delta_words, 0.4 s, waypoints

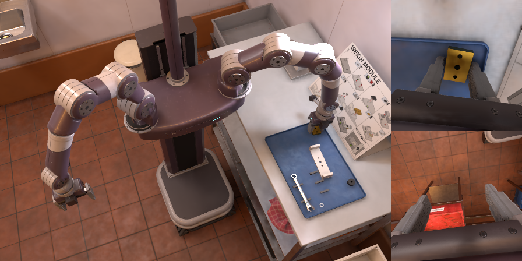R -471 1253 443, 0 100 0, 93 0 37, 94. L 487 1479 849, -1 100 0, 98 1 20, 44. Base. Camera 1496, -4 87 50, 100 4 0

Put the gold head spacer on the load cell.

R right 0 L right 0 close 44 B500500500
